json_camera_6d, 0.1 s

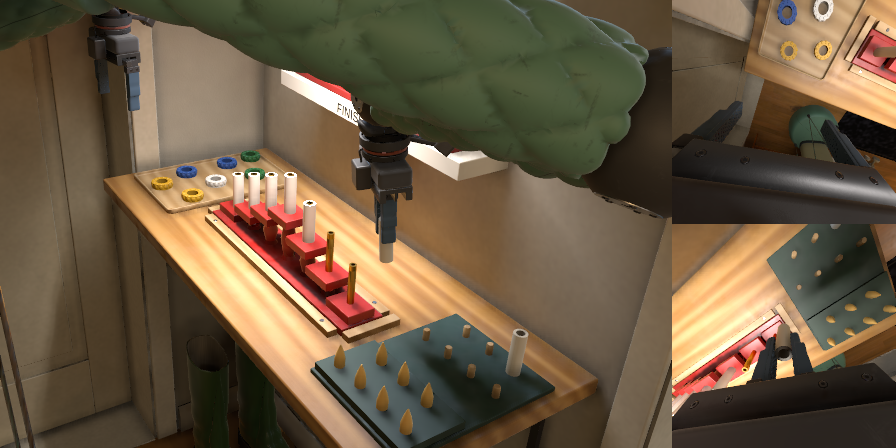R 72 9 1081, 4 87 48, 21 46 -86, 19. L -415 -245 1411, -6 88 46, 66 38 -64, 110. Base. Camera 684, 5 -88 -47
{"right": {"position": [0.072, 0.009, 1.081], "rotation": [0.976, -0.137, 0.169, 0.214, 0.465, -0.859], "gripper": 0.019}, "left": {"position": [-0.415, -0.245, 1.411], "rotation": [0.746, -0.270, 0.609, 0.664, 0.381, -0.644], "gripper": 0.110}, "base": [0.000, 0.000, 0.000]}

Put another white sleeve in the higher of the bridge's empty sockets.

{"right": {"position": [0.034, -0.020, 1.111], "rotation": [0.978, -0.089, 0.186, 0.206, 0.462, -0.862], "gripper": 0.017}, "left": {"position": [-0.415, -0.245, 1.411], "rotation": [0.746, -0.271, 0.608, 0.664, 0.381, -0.644], "gripper": 0.110}, "base": [0.000, 0.000, 0.000]}
